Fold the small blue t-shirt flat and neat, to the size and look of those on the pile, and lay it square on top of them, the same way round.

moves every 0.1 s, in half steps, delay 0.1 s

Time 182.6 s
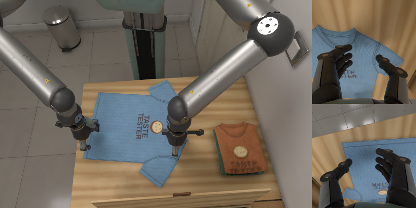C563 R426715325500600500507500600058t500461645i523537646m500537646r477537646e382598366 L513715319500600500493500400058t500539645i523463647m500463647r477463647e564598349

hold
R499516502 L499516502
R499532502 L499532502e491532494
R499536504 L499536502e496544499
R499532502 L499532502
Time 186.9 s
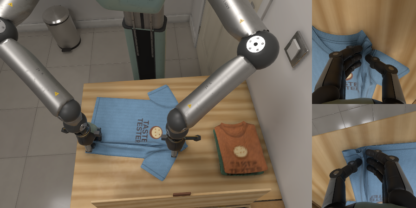C563 R426729324500600502507498600010t500486643i523513645m500514646r477513645e387609364 L512729319500600502493502400008t500513643i523487645m500487646r477487645e562612349

Rt500500501i500500501m500499500r500500501 Lt500501501i500500501m500501501r500501501
Rt500508497i500496499m500495499r500496499 Lt500493497i500505499m500505499r500505499
Rt500517492i500491497m500490497r500491497 Lt500484493i500510497m500510497r500510497
Rt500520490i500488496m500488496r500488496 Lt500480490i500512496m500512496r500512496
Ri500490496m500489496 Li500510496m500511496
Rt500516492m500488496r500493498 Li500508497m500512496r500509497
Ri500496499m500487496 L501504503t500484492
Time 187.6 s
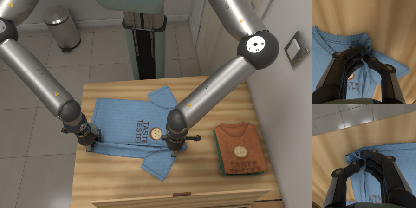C563 R426730324500600502507498600001t500493641i523503642m500512645r477504643e387609364 L512730318500600502493502400000t500506641i523495644m500489645r477493644e562612349

Lm500513495
Rt500516491i500497499m500486495r500495498 Li500507497
Ri500497499 Lt500484491m500514495r500508496
Rm500485495r500495498
hold
Rt500516491 Lr500508497
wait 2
R499496502498500499500 L501498503498500499500i500508497
R499488502496500500500r500495498 L501490503496500500500
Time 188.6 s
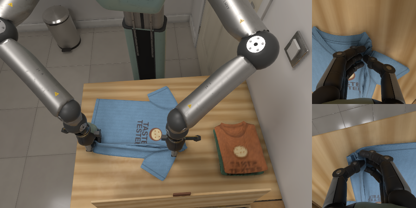C563 R426729324500600502507498600001t500494641i523500642m500513646r477503643e386608364 L512729318500600501493501400000t500505641i523496644m500489646r477495644e562611349

R500480500t500516491 L500482500t500484491
R498472499i500498499m500483494 L501474498m500516494r500507497
R497468497r500495498 L500466496t500489494i500503499
R498466495 L500464496m500517493
R499464493t500515492 L499464493m500518493r500505498
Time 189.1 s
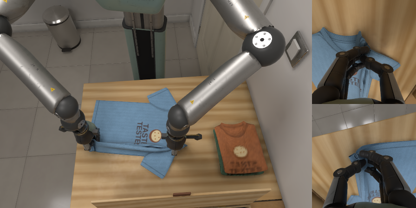C563 R426722323500600500507500600000t500496641i523498641m500514647r477502643e384604365 L512722317500600500493500400000t500499638i523503641m500488647r477499643e565607349

R499466491i500499500m500482493 L499468491t500489494i500501500r500505498
R498480495 L500480496i500501500r500505498
Rt500515491i500498500m500481493r500494498 L500492500t500489494m500518492r500503499
Lt500488493i500502500r500503499
Lm500519492
R499498504t500516491r500494497
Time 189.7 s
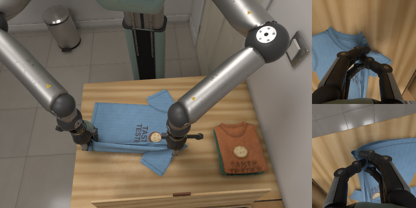C563 R426718321500600500507500600000t500497641i523496641m500514648r477501644e384601365 L512718316500600500493500400000t500498639i523505641m500488648r477505641e565605350

Ri500499500m500480492 Lt500488493m500520492r500502500
Rr500494497 Li500501500
Ri500499500r500493497
Rt500516490 Lt500487492i500502499m500521491r500503499
Ri500499499m500479492
Lt500489493i500499500m500519492r500501500
L500500504t500505500i500485505m500505496r500487504
Ri500499500 L500502504t500522504i500471506m500491498r500472505
L500504504t500535505i500466505m500478498r500467504
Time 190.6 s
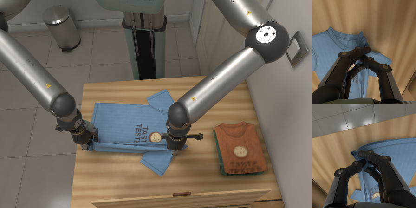C563 R426718322500600500507500600000t500497641i523495641m500514648r477501644e384601365 L512718316500600500493500400000t500500640i523501643m500489648r477501643e565605350

Rt500516490 L499506504t500532505m500476500
Rm500478491 L498506506t500524502i500481501m500483500r500480501
Rt500515491i500499500 L498504506i500489500
L500504504r500493500
L500504504
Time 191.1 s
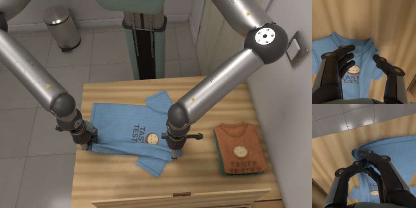C563 R426718322500600500507500600000t500499641i523495641m500515649r477496641e384601365 L512720316500600500493500400050t500534645i523467647m500466647r477467647e565606350

Rt500515491m500477491r500498499 L500504504
L498504506
L498504506
L500502504
Rm500476490r500498499 L500502504
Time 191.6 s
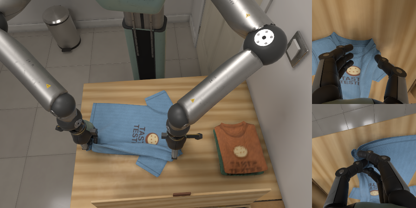C563 R426718322500600500507500600000t500501640i523494641m500516649r477495641e384601365 L512722317500600500493500400053t500536645i523466647m500466647r477466646e565607350

Ri500499499 L500502504
L499502504
hold
Ri500499500
hold
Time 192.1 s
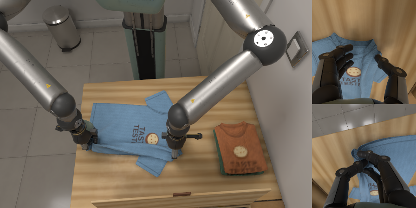C563 R426718322500600500507500600000t500501640i523493641m500516649r477495641e384601365 L513722317500600500493500400053t500536645i523466647m500466647r477466646e565608350

hold
L482496486494500500500t500497500i500503500m500503500r500503500
L465492469489500500500t500494500i500506500m500506500r500506500
L457492463489500500500t500490500i500510500m500510500r500509500
L457492463487500501500t500488500i500511500m500511500r500511500
L458492466487500501500t500488500i500512500m500512500r500512500
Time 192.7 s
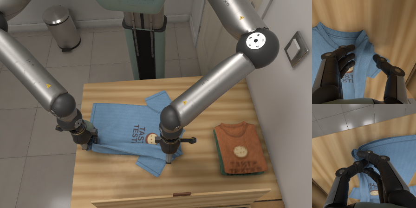C563 R426718322500600500507500600000t500501640i523493641m500516649r477495641e384601365 L504721309499600492493492401037t500528645i523474647m500474647r477473647e558608347

L460494467487500501500t500494498i500503499m500503499r500503499
L460502465487500501500t500499500i500501500m500501500r500501500e458504487
Re506500496 L460510465487500501500t500498500i500502500m500502500r500501500
L460512465485500500500t500496500i500502500m500502500r500502500
L461514467487500501500t500486495i500507498m500508498r500507498
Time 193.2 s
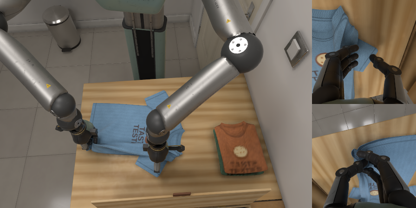C563 R426718321500600500507500600000t500501640i523493641m500516649r477495641e384600365 L493722299499598480493479402024t500522645i523480646m500480647r477479646e548609344

L475522481491500501500t500499500i500502500m500502500r500502500
L490522494t500498500i500502500m500502500r500501500
L497520501t500493498i500505499m500504499r500504499
L500512500t500503502i500499501m500499501r500499501
L501508503i500499501r500500501
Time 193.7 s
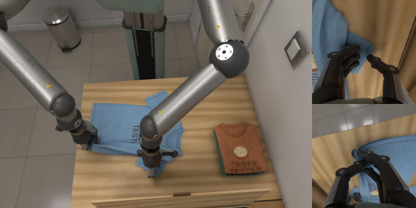C563 R426718322500600500507500600000t500501640i523493641m500516649r477495641e384601365 L490728296498597476493476403011t500514643i523485646m500485646r477484645e543614344

L500506504t500506502
L500506504
Li500497501m500497501r500498501
hold
Li500496501m500496501r500497501
Lm500495501
Li500495501r500496502
hold
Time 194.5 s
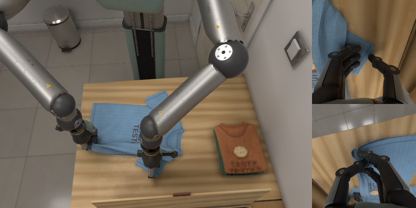C563 R426718322500600500507500600000t500501640i523493641m500516649r477495641e384601365 L490728296498597476493476403019t500519645i523483646m500483646r477483646e543614344

L501506503i500495502m500495502
L501506496i500495502m500495502r500496502
L502504490
L505506483
L504506478
L505508476
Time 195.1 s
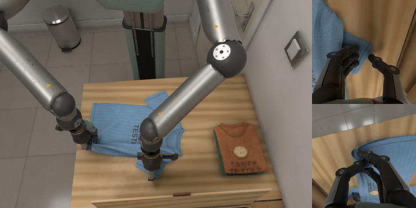C563 R426718322500600500507500600000t500501640i523493641m500516649r477495641e384601365 L490728292498597476493476403022t500519645i523480647m500480647r477481647e541614344

L506508474i500499501
L507508473m500499501
L507508471
L507506471i500499500
L507506473i500499500m500499500r500499500
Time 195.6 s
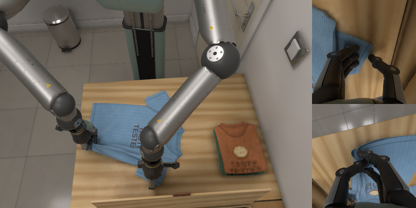C563 R426718322500600500507500600000t500501640i523493641m500516649r477495641e384601365 L491728284498597476493476403021t500519645i523481647m500481647r477481647e537615344

L506506474i500500501
L506506479i500501500m500499500
L506506481m500500501
L506506485
L505506493r500499501
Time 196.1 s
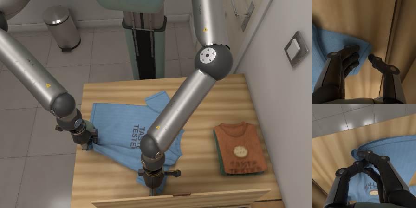C563 R426718322500600500507500600000t500501640i523493641m500516649r477495641e384601365 L492728278498597476493476403020t500519645i523482647m500482647r477481647e534617344

hold
L504506501
hold
Lm500499500r500499500
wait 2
L505492504t500502500i500498500m500496500r500497501
L504480506t500506500i500493500m500492500r500493501
L506470511503500499500t500509500i500490500m500489500r500490500
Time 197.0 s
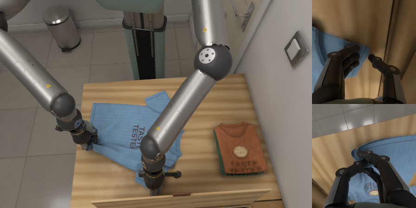C563 R426718322500600500507500600000t500501640i523493641m500516649r477495641e384601365 L492727278499597476493476403024t500521645i523480647m500480647r477480647e535616343

L508464523507500499500t500511500i500489500m500490500r500490500
L514472540511500500500t500512500i500489500m500490500r500490499
L521484554513500501500t500512500i500489500m500490500r500490500
L526490560515500500500r500492500
L524490559516500498500
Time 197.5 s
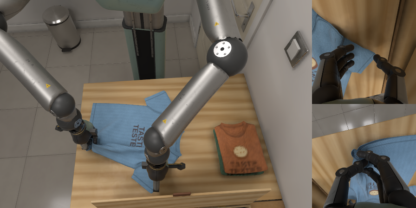C563 R426718322500600500507500600000t500501640i523493641m500516649r477495641e384600365 L497721289499599486493486401053t500536645i523465647m500465647r477465647e543610344

L521488560513500499500
L522490558513500499500
L518496546512500498500
L509504532509500499500
L507508525509500499500
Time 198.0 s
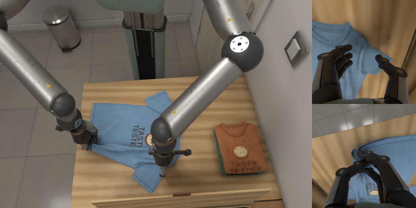C563 R426718322500600500507500600000t500501640i523493641m500516649r477495641e384601365 L501720301500600496493496400057t500538645i523463647m500463647r477463647e550609345

L506508524509500499500
L506508524507500499500
L506508522506500500500
L505504515
hold
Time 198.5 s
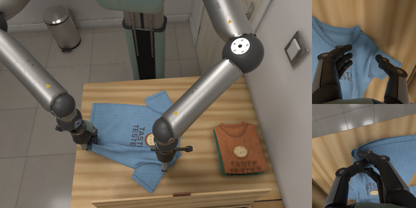C563 R426718322500600500507500600000t500501640i523493641m500516649r477495641e384601365 L503722307500600503493503400057t500538645i523463647m500463647r477463647e551610345

hold
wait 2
L495508502496500499500
L488518502494500500500e481508494
L487524501
R499498502 L487520499
